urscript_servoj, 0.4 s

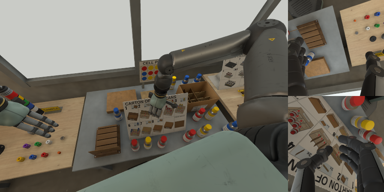R joints 104 47 -118 126 -67 3 33, 397 -199 245, -8 8 -99, -68 73 11, 13, tips 0 -16 145, 23 14 147, 0 14 147, -23 14 146. L joints 134 60 -130 121 -80 18 24, 440 340 374, -1 0 -100, 50 86 -1, 126, tips 0 76 145, 23 -74 147, 0 -74 147, -23 -74 147. Torso joints 867. Base. Camera 126 -25 806, 57 -21 -79, -34 -94 0
servoj([1.8185, 0.8281, -2.0525, 2.1991, -1.1734, 0.0561, 0.5766]) # right
rq_move(229) # right
set_thumb([0.000, -0.016, 0.145]) # right
set_index([0.023, 0.014, 0.147]) # right
set_middle([0.000, 0.014, 0.147]) # right
set_ring([-0.023, 0.014, 0.146]) # right
servoj([2.3441, 1.0477, -2.2696, 2.1050, -1.3912, 0.3141, 0.4259]) # left
rq_move(0) # left
set_thumb([0.000, 0.076, 0.145]) # left
set_index([0.023, -0.074, 0.147]) # left
set_middle([0.000, -0.074, 0.147]) # left
set_ring([-0.023, -0.074, 0.147]) # left
set_torso([0.867])
set_base([0.000, 0.000, 0.0000])

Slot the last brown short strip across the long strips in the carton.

servoj([1.6804, 0.4818, -1.9922, 2.1265, -1.1382, -0.0174, 0.5883]) # right
set_middle([0.000, 0.015, 0.147]) # right
set_ring([-0.023, 0.015, 0.146]) # right
servoj([2.3458, 1.0492, -2.2690, 2.1068, -1.3921, 0.3151, 0.4264]) # left
set_base([0.000, 0.000, 0.0003])
